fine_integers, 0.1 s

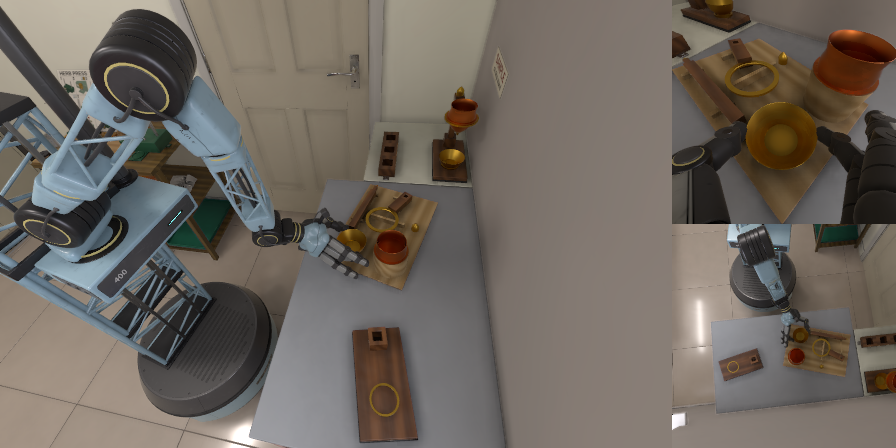R 634 337 57, 64 49 -58, 62 -79 2, 90, tips 0 -61 176, 30 110 169, 0 53 178, -30 110 169. Base. Camera 881 -202 846, -30 57 -76, 92 37 -9
63370,33671,5663,-24228,-8487,-12512,9031,0,-6087,17576,3034,10978,16861,0,5275,17795,-3034,10979,16861,0,0,0

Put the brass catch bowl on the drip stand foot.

63755,31954,7514,-24509,-8042,-12696,7552,0,-5049,17583,3034,10234,17360,0,3882,17701,-3034,10234,17360,2,0,0
